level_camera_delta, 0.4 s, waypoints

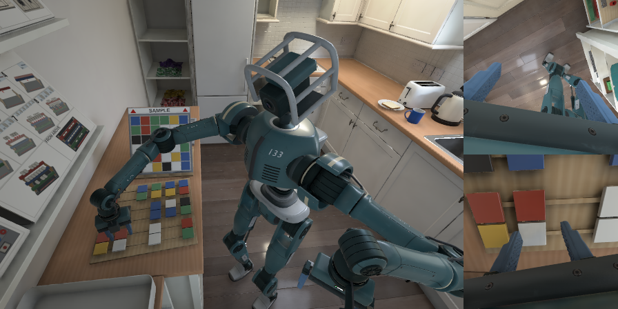R -401 814 504, 2 100 1, 92 -2 40, 57. L 243 580 206, 0 100 0, -84 0 54, 110. Base. Camera 876, 2 62 78, 100 -4 0

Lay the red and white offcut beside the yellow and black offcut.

R483510502500521501500 L500500500
